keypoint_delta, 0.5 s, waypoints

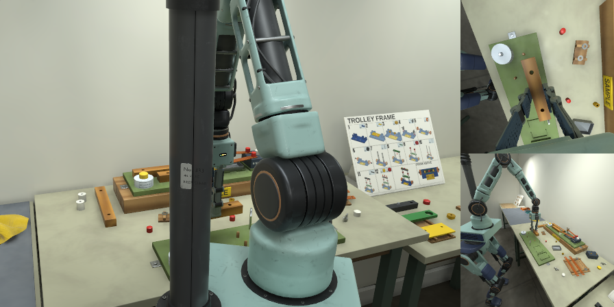R -22 517 1016, 0 100 1, -43 -1 90, 29. Base. Camera 627, 1 35 94, 100 -4 0

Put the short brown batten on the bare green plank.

R542517449496499505505500491
